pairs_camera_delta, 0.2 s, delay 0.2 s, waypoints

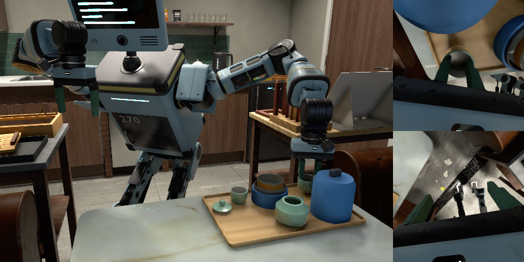R -341 -60 856, 0 96 27, -93 -10 35, 110. L 331 144 878, 0 96 26, -99 -4 14, 30. Base. Camera 429, 0 -96 -27

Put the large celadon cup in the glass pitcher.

R: position x=+0 y=+0 z=+0 | L: position x=-52 y=-57 z=-33 rotation rx=+0.3 ry=+0.4 rz=+0.2 grip=+2 | base forward=-1 left=+0 turn_left=+0.0
